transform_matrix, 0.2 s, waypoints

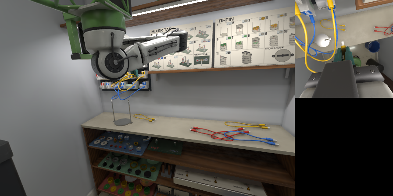R 758 104 396, 26 -14 -96, -5 -99 13, 13. Base. Camera -94 -295 476, 90 34 -26, 34 -94 -7
matrix: 0.965 -0.051 0.256 0.758 -0.015 -0.990 -0.138 0.104 0.261 0.129 -0.957 0.396; gripper: 0.013
base: 0.000 0.000 0.000

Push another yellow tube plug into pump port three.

matrix: 0.897 0.006 0.443 0.809 0.128 -0.961 -0.246 0.112 0.424 0.277 -0.862 0.434; gripper: 0.000
